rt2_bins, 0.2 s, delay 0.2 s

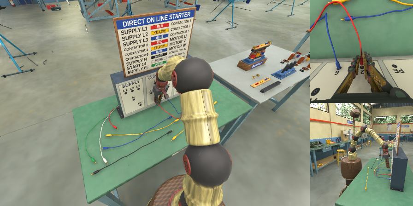R 672 -167 85, 19 1 -98, -6 100 0, 12. Base. Head -25 46. Camera 51 155 803, 62 -30 -72, -43 -90 0

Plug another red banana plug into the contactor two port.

0 132 128 129 128 128 128 242 128 128 128 128 128
